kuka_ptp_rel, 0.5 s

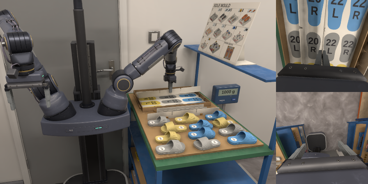R joints -11 12 9 94 -21 82 25, 411 -169 307, 0 0 -100, 0 -100 0, 110. L joints 91 32 -54 95 50 58 -71, -194 567 82, 0 4 -100, 100 1 0, 2. Torso joints 527. Base. Camera 1205 80 642, -92 17 -36, 18 98 0

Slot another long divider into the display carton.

L: PTP_REL {A1 1.06, A2 3.41, A3 1.80, A4 -0.69, A5 1.20, A6 -1.14, A7 -0.16}
L: GRIP(3.0)
